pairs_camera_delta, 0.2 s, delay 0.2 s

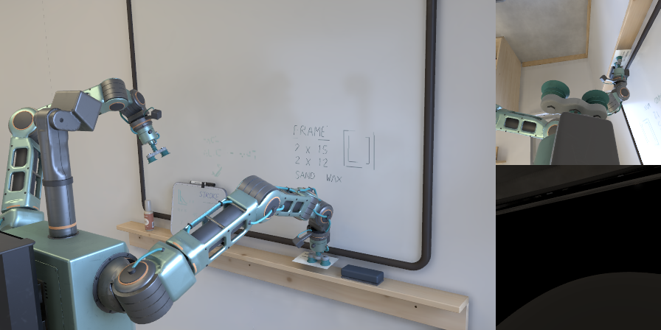R 220 308 1636, 6 90 44, 80 22 -56, 0. L -274 -20 1621, 44 89 8, 75 -42 51, 40. Camera 1592, -4 -98 -17

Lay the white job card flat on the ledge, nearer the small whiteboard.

R: position x=+1 y=+1 z=+1 rotation rx=+0.0 ry=+0.0 rz=+0.1 | L: position x=+1 y=+0 z=+1
